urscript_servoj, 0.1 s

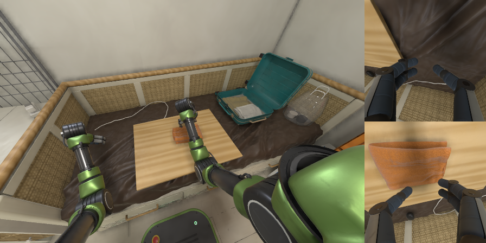R joints -3 29 95 -35 -109 -94, 660 -230 154, 27 14 -95, 3 99 15, 52, tips 0 -35 145, 12 34 146, -12 34 146. L joints 12 30 90 -17 -90 -110, 692 339 140, 32 -29 -90, 23 95 -22, 30, tips 0 24 145, 12 -23 146, -12 -23 146. Torso joints 308. Base. Head -18 46. Camera 111 -24 793, 66 -21 -72, -31 -95 0
servoj([-0.0553, 0.5048, 1.6608, -0.6055, -1.9076, -1.6477]) # right
rq_move(150) # right
set_thumb([0.000, -0.035, 0.145]) # right
set_index([0.012, 0.034, 0.146]) # right
set_middle([-0.012, 0.034, 0.146]) # right
servoj([0.2172, 0.5170, 1.5767, -0.2973, -1.5781, -1.9228]) # left
rq_move(194) # left
set_thumb([0.000, 0.024, 0.145]) # left
set_index([0.012, -0.023, 0.146]) # left
set_middle([-0.012, -0.023, 0.146]) # left
set_torso([0.308])
set_base([0.000, 0.000, 0.0000])
set_head([-0.3131, 0.8031])

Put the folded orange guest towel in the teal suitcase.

servoj([0.0946, 0.4911, 1.6559, -0.4237, -1.8565, -1.7012]) # right
rq_move(149) # right
set_thumb([0.000, 0.025, 0.145]) # left
